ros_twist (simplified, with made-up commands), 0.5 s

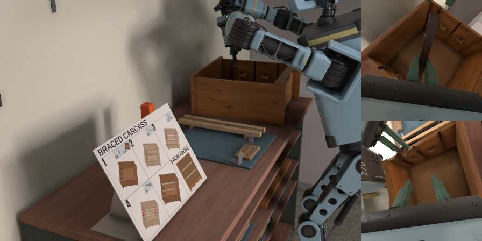R 530 -281 350, -23 57 -79, 93 -11 -35, 44. L 482 -155 307, 29 -64 -71, -92 -40 -1, 13. Base. Camera 44 1826 750, 32 -88 -36, -94 -33 -2

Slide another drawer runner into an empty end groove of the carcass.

right_twist: {linear: {x: -0.018, y: 0.077, z: 0.038}, angular: {x: 0.51, y: -0.58, z: 0.85}}
right_gripper: {position: 0.044}
left_twist: {linear: {x: 0.000, y: 0.000, z: 0.000}, angular: {x: 0.00, y: 0.00, z: 0.00}}
left_gripper: {position: 0.000}
cmd_vel: {linear: {x: 0.000, y: 0.000}, angular: {z: 0.000}}
